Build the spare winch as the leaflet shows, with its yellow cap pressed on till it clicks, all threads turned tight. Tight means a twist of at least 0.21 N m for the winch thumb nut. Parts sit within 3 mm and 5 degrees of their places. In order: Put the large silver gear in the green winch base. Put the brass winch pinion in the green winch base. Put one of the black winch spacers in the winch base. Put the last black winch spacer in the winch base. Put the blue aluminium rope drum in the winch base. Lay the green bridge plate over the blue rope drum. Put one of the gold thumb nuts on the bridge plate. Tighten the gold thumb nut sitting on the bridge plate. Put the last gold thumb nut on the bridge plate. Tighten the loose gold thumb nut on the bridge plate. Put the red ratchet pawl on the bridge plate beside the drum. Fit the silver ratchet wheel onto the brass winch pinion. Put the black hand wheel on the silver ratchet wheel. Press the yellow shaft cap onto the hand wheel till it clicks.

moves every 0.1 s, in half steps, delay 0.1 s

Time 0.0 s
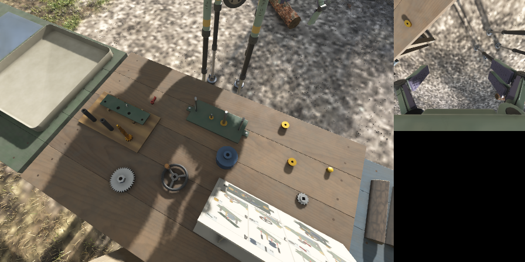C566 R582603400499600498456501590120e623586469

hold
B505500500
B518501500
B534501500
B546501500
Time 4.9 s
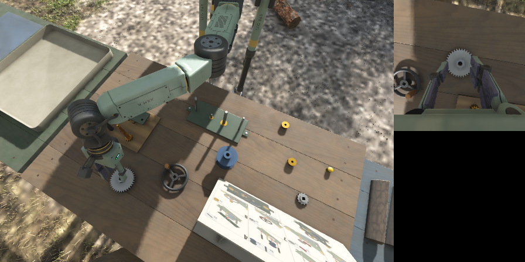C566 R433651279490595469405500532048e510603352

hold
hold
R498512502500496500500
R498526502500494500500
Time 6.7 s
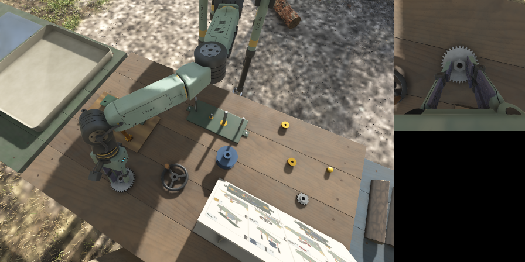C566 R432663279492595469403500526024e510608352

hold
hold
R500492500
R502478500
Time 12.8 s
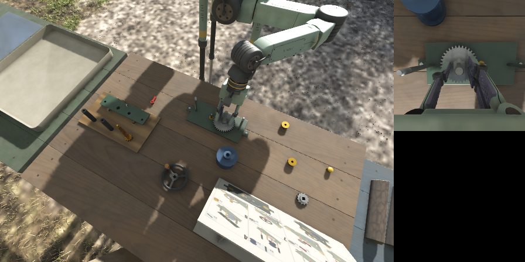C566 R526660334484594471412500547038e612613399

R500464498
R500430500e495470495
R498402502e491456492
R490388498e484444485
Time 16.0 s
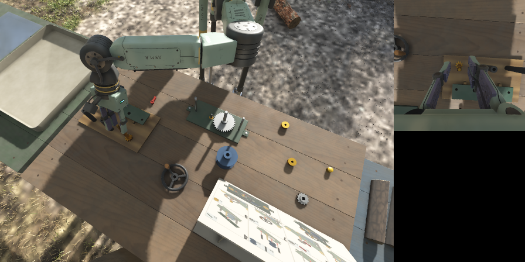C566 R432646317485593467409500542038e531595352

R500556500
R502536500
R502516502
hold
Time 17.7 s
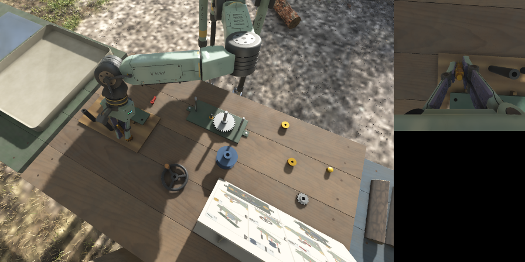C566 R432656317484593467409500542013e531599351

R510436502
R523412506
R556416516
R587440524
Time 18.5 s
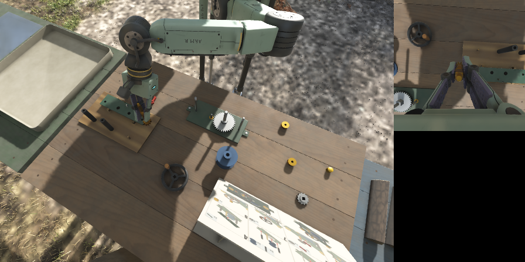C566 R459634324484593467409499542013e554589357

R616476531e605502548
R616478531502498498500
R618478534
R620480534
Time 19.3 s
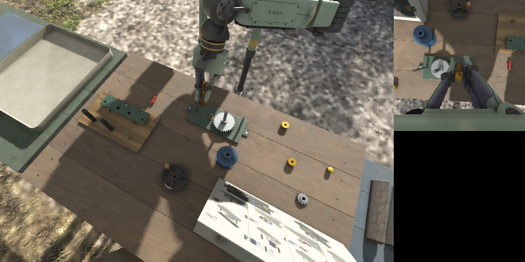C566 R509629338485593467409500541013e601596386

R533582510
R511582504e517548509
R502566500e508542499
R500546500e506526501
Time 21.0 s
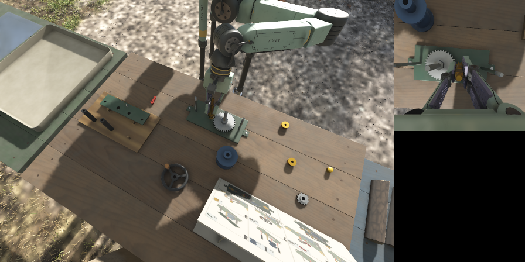C566 R513652339486594467409500541013e606609389

R500504500
R500510500
R500514500
R500514500
R500514500
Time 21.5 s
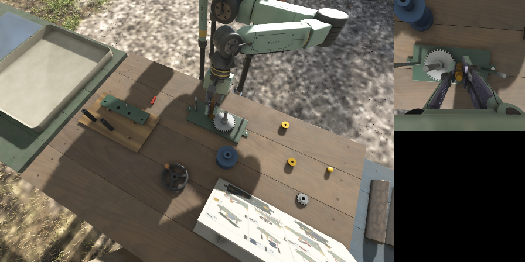C566 R513654339486593467409500541013e606610389

R500512500
R500508500
hold
hold
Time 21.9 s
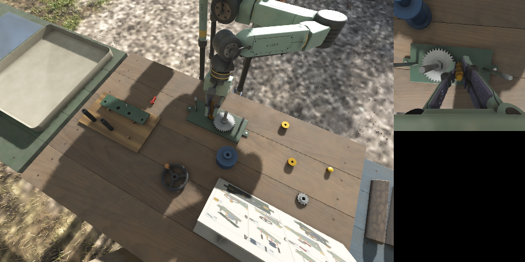C566 R513656339486593467409500541013e606611389

R500500500500500500515
hold
hold
hold
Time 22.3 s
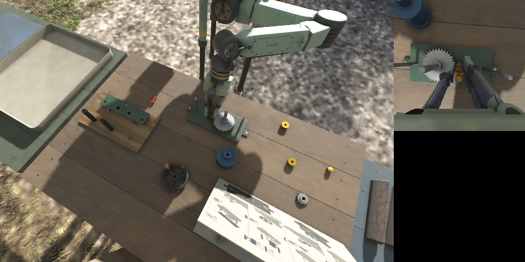C566 R513656339486593467409500541025e606611389

hold
hold
hold
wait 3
R500482500500500500512
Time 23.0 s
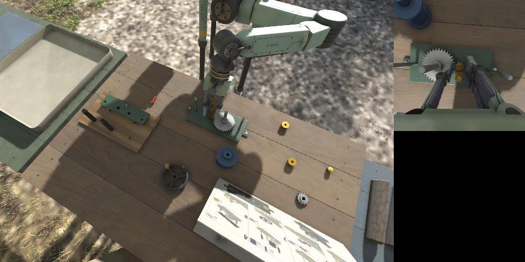C566 R513656339486593467409500541028e606611389

R500460500
R500424500
R498398500
R486384498
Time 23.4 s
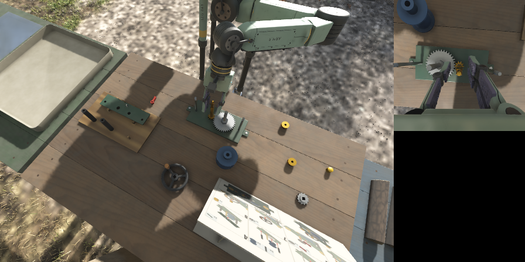C566 R513645339486593467409500540040e605603389

R466390496500504500500
R425426490500510500500
R386470488500514500500
R369504484500514500500
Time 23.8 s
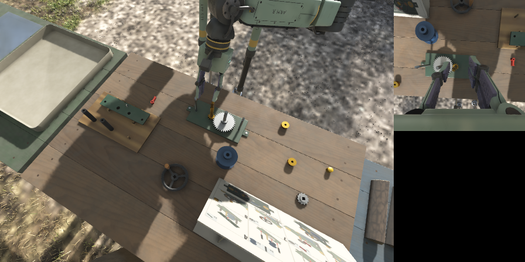C566 R502626338484593468411500545040e593591379

R369514484500514500500
R369516484500516500500e395492428
R368516486500516502500e392498436
R366518486500516502500e388498445
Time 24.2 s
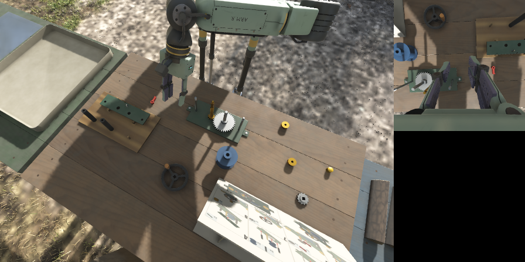C566 R474628335482594471416501554040e570588363

R369518484498514502500e389504453
R367518484498514502500e385508461
R367520484498516502500
R369518484497516504500
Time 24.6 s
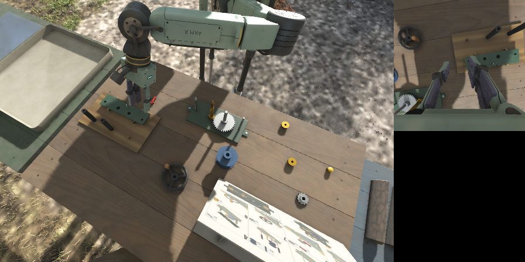C566 R446631332479594473422500563040e545589355

R373520485497516504500
R380528486498514502500
R392536489498512502500
R428538491498508502500
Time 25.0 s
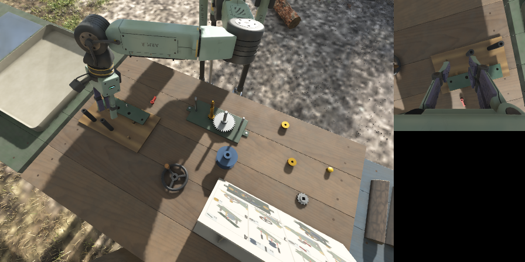C566 R420636329475594475429500571040e522592353

R463538493
R489524496
hold
R500502500500502502500
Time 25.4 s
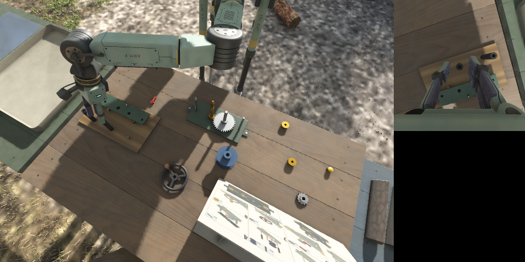C566 R412642328474593475431500573040e518595353

hold
hold
R500514498
R498532498
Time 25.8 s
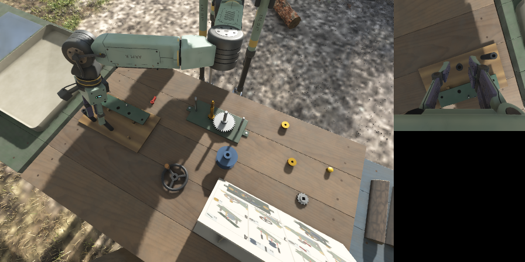C566 R412642328473593475432500573040e518595353

R498554498
R500564500
R502554500
R500532500
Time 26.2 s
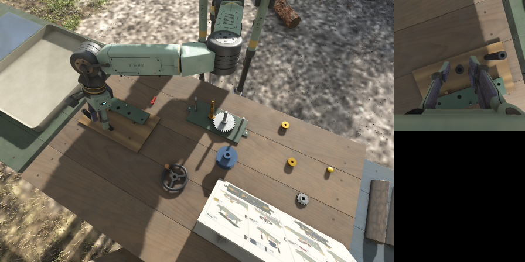C566 R412654328473593475432500573040e519601351

R500516500
hold
hold
hold
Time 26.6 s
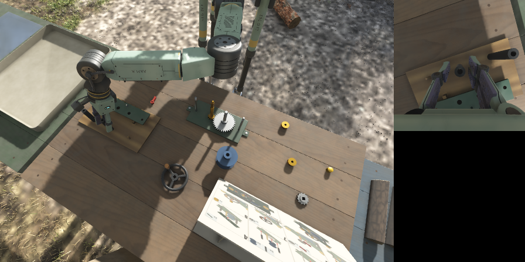C566 R412657328473593475432500573040e519602351

R500500500500500500460
hold
hold
hold
hold
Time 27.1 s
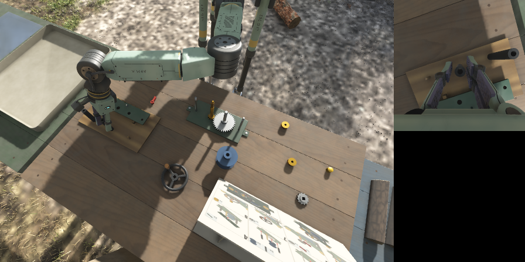C566 R412657328473593475432500573027e519602351

hold
hold
hold
R500490500
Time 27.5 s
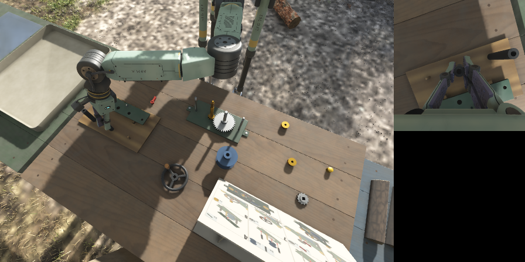C566 R412657328473593475432500573016e519602351

R500474500
R508446499500498500500
R524416500500494500500
R555410500500488500500
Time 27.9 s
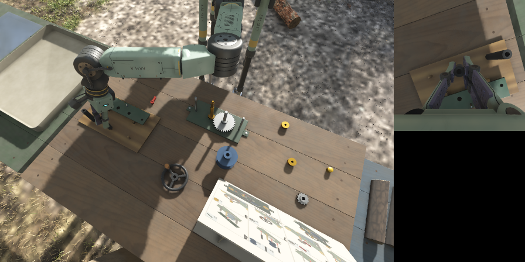C566 R413649328473593475431500572016e521597352

R591428500502482498500
R618454501505476497500
R628470501505474497500e606478511
R632476502502474498500e609486516
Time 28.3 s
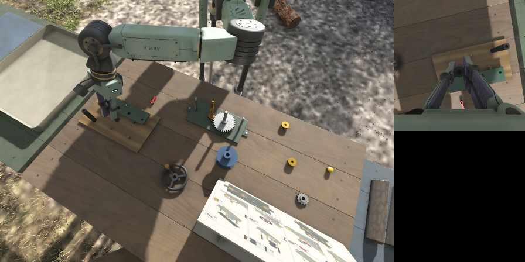C566 R433635328478593472422500562016e539589354

R634476500503474496500
R632476500503474496500
R632478502502472498500
R634476502502472498500
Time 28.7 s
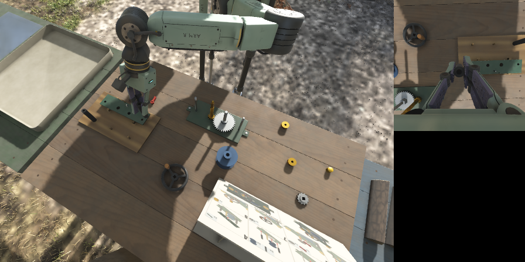C566 R461630328484594470411500546016e563586360

R630476501502474498500
R632476500500472498500
R632478500500472498500
R630478499500474498500e586508564
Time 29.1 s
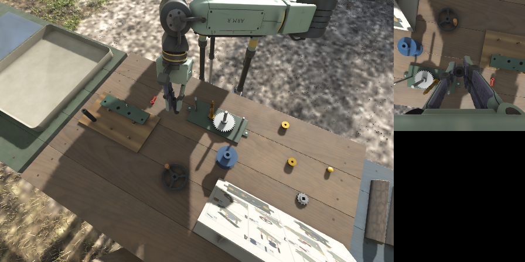C566 R485625328489594468405500530016e578584369

R630480501500474498500
R630490501498472500500
R636500500498472500500
R630514499498474500500
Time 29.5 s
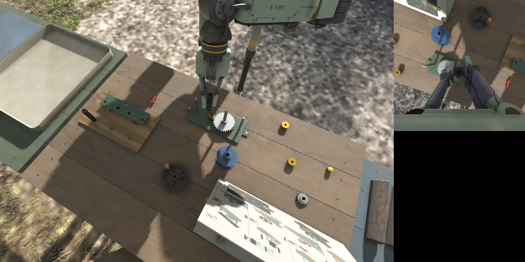C566 R516622329497594465400500508016e600588389

R616528501498476500500
R589538500498482500500
R551538501498490500500
R520528500
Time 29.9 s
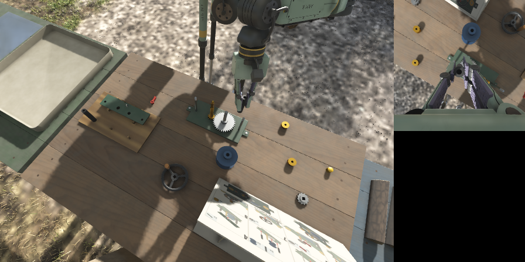C566 R538628329502593463400499494016e610594401

R506514501500498498500
hold
hold
hold
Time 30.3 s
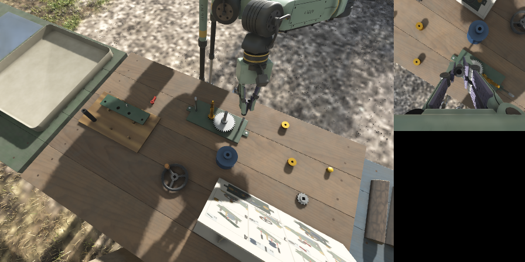C566 R540631329503593463400500492016e610595401

R500502488502500500500
R500506480
R499510482502500498500
R500512490
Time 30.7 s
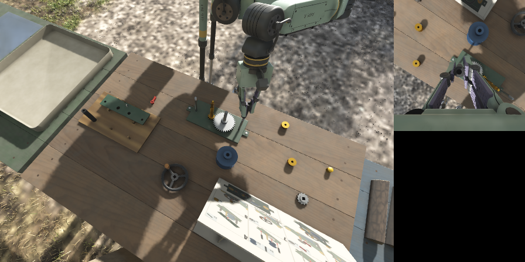C566 R540632326503594465400501492016e609595399

R499512496
R500510498
R500506500
hold
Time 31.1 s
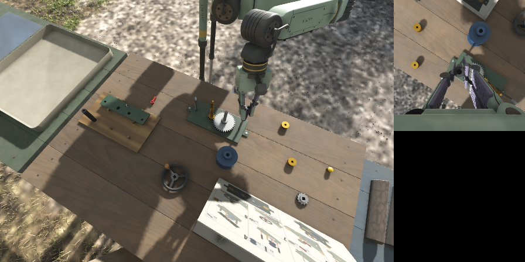C566 R540634325504594465400501492016e609595399

hold
R500500500
R500502500
R500514500
R500530500
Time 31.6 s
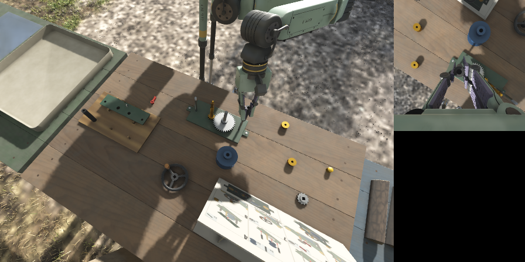C566 R540635325504594465400501492016e609596399

R500552500e507532497
R500568500
R500574500
R500572500
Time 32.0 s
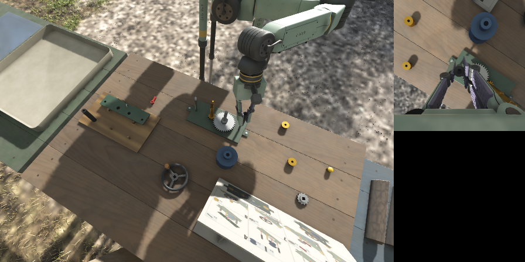C566 R540647325504594465400501492016e610601398

R500552500
R500534500
R500516500
hold
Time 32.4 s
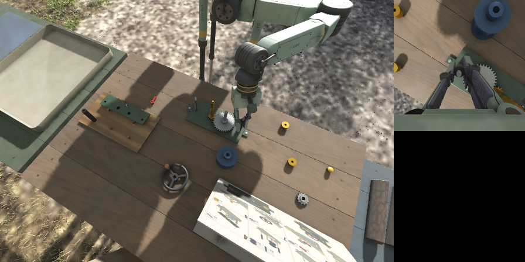C566 R540657325504593465400501492016e611607398

hold
R500502500500500500516
hold
hold
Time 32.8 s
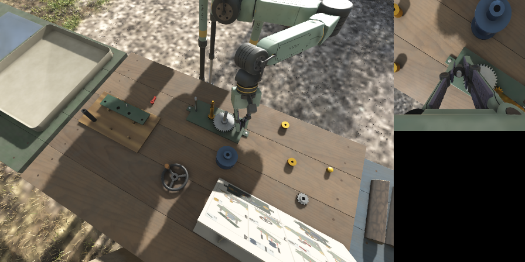C566 R540657325504593465400501492023e611607398

hold
hold
hold
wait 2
R500482500500500500508
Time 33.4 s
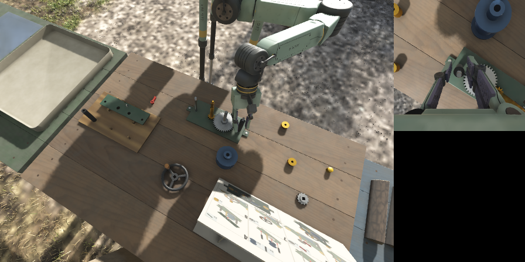C566 R540657325504593465400501492032e611607398

R500458500
R500424500
R496398501
R473390503502506500500
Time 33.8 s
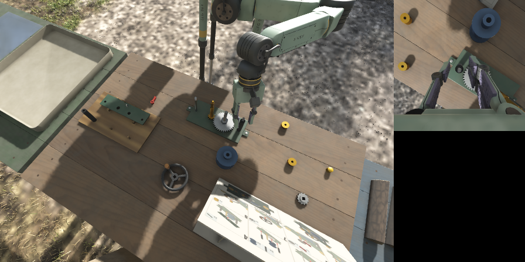C566 R539643325504593465400501492040e610600398

R442398504502512500500
R407434508502518500500
R382472511504522499500
R370494511504526499500
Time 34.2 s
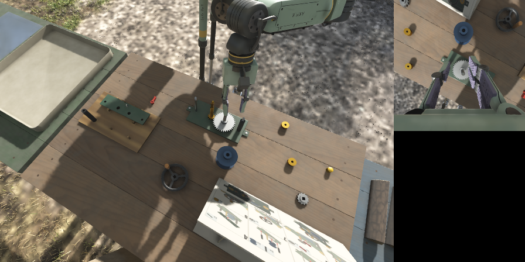C566 R522627327500594466400501504040e600590388

R368502513502526500500
R370504513502526502500e424494427
R366506512502528502500
R368510511502528502500
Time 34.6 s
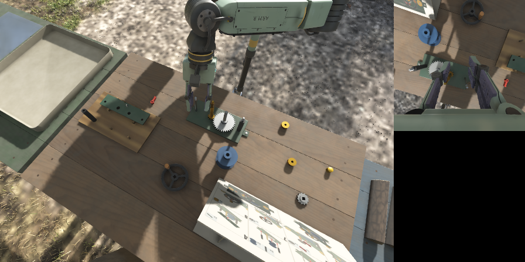C566 R497628329494595468402501521040e588587376

R366510512502526502500
R370510513500526502500
R368510513500528502500
R370512511500526502500
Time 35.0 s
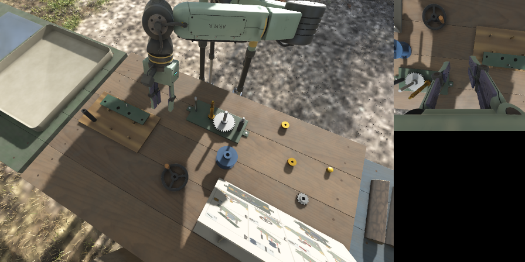C566 R469630332488595471408500540040e567586363

R368512513499526504500
R370510511497526504500e396516471
R368510511497528504500
R368512511497528504500
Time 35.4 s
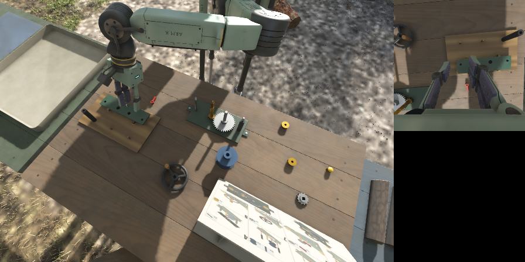C566 R437632335481595475420499559040e538588354

R370510511495526503500
R370510511495526505500
R370514511495526505500
R381522509497524506500
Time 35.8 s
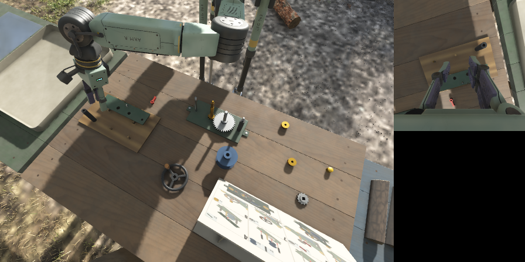C566 R409635337474594477432499574040e514591355

R395530507495520503500
R428534503495514503500
R463534501498508502500
R488522498
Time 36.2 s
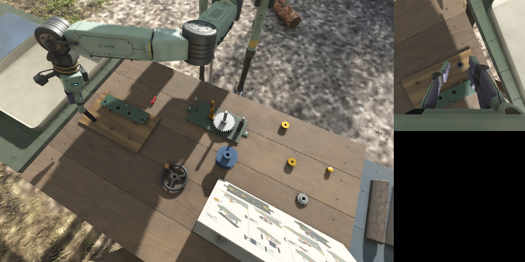C566 R393641339471593478441500581040e501596357

R498508498
R500500498500500502500
R502500498
hold
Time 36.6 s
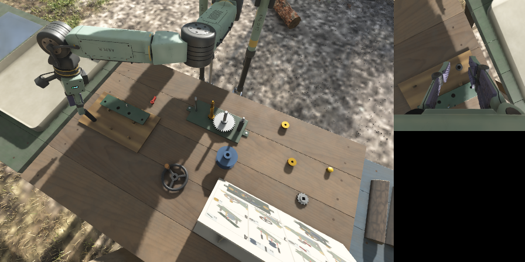C566 R393642339470593478441500581040e501596357

R500502500
R498514498
R498532498
R500552498
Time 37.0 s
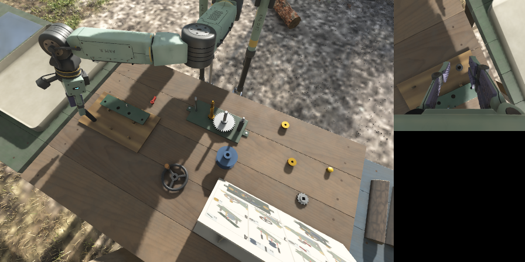C566 R392646338470593478441500581040e501598356

R500562500
R500554500
R500536500
R502516500
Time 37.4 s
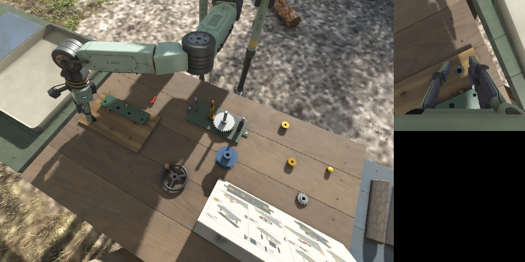C566 R392656338470593478441500581040e501603355

hold
R500500500
hold
R500500500500502500460
hold
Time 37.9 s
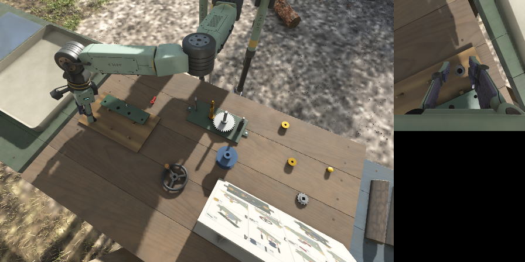C566 R393657338470593478441500581040e502603355

R500500500500500500500
hold
hold
hold
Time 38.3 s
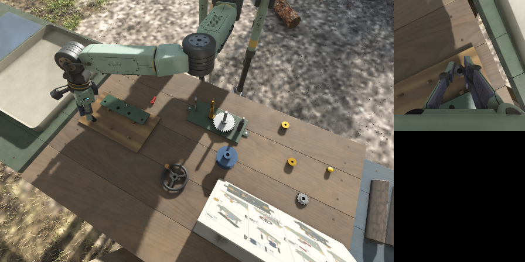C566 R393657338470593478441500581016e502603355

hold
hold
R500496500
R500484500
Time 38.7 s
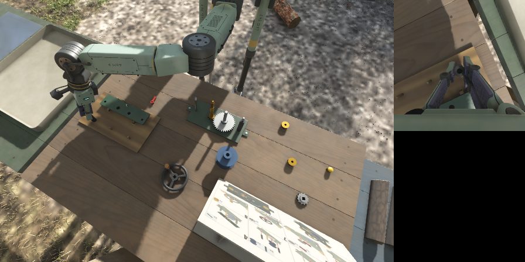C566 R393657338470593478441500581016e502603355

R502464500
R512434502500498500500
R528414503500494500500
R564420507500490500500
